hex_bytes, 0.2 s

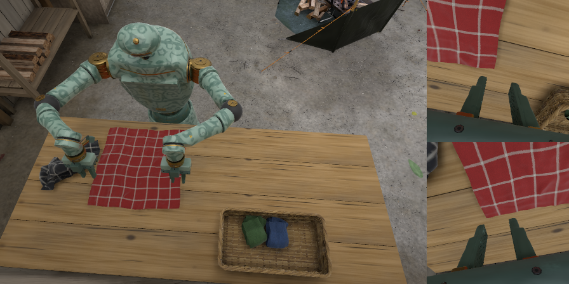R -510 960 362, -2 97 -26, 100 0 -6, 33. L -134 957 340, -2 96 -26, 100 0 -7, 33. Base. Camera 1900, 1 88 48, 100 -1 0

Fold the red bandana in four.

7C180083380080F800B257C180283280080F800B217FB74E7F6
